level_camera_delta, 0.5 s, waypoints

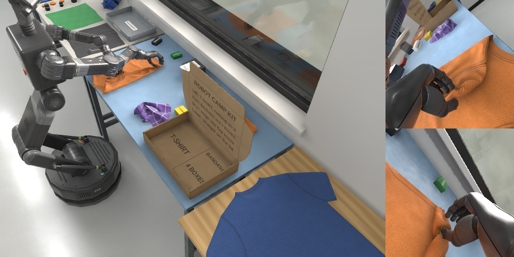R -228 1352 1842, 44 90 -2, 72 -34 60, 23, tips 15 28 124, 21 66 125, 4 66 125, -12 66 122, -28 68 109. L -508 1356 1749, 8 99 -8, -70 12 70, 21, tips 15 -29 124, 21 -65 125, 4 -65 125, -12 -65 121, -28 -67 109. Base. Camera 1385, 0 74 68, 100 -1 0

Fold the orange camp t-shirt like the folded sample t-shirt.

R492453478505493518510t500495500i500504500m500505500r500505500l500505500 L466502544517500517508t500505500i499495500m500495500r500495500l500496500 B500500500
